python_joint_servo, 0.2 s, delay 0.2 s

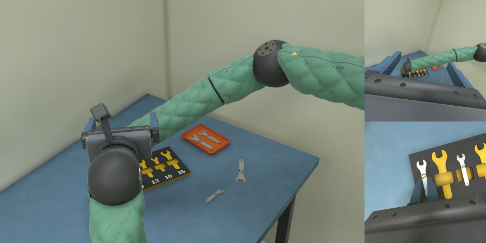R joints 80 25 -115 65 57 -55 -88, 1014 -239 31, 44 -26 -86, -51 -86 0, 11. L joints 31 18 -24 127 -132 60 1, 724 -21 486, 58 -80 -15, -81 -59 4, 110. Torso joints 825. Camera 211 553 1003, 45 -69 -56, -84 -54 -2
right.servo_j([1.398, 0.436, -2.015, 1.140, 1.003, -0.956, -1.529])
right.gripper.move(0.011)
left.servo_j([0.547, 0.310, -0.420, 2.218, -2.303, 1.045, 0.018])
left.gripper.move(0.110)
torso.move(0.825)

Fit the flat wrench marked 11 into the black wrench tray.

right.servo_j([1.393, 0.435, -2.014, 1.135, 1.001, -0.952, -1.529])
right.gripper.move(0.000)
